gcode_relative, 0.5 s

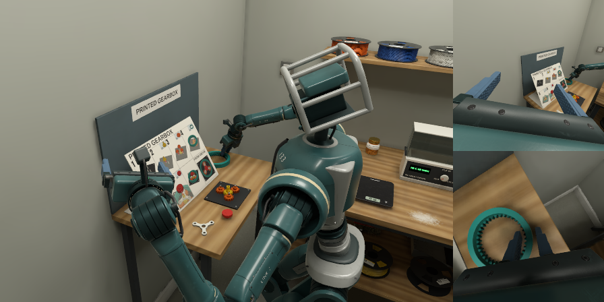R 523 -460 850, 40 -14 -90, -33 -95 0, 29. L 372 421 1271, 72 -69 -7, -68 -69 -24, 110. Base. Camera -56 929 1653, 34 -82 -47, -92 -39 3

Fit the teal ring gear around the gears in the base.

T1 G91 G1 X0.0 Y0.0 Z0.0 A0.0 B0.0 C0.0 S0.0
